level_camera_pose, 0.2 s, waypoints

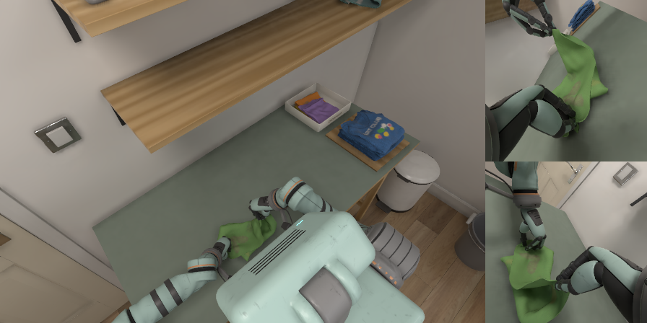R -2 814 415, -3 100 1, -94 -4 34, 0, tips 11 30 105, 16 39 104, 4 40 105. L -116 927 346, 4 99 13, -28 14 -95, 5, tips 12 -31 103, 18 -46 107, 3 -50 106. Base. Camera 1720, -5 78 62, 100 7 0
R499704354497600501406496534000t500500500i500500500m500500500 L471732336504599513472514405005t500500500i500500500m500500500 B500500500

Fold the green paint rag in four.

Rt503517494i500492496m500496498 L471732336507597525473526407033t501517502i499485499m500489500
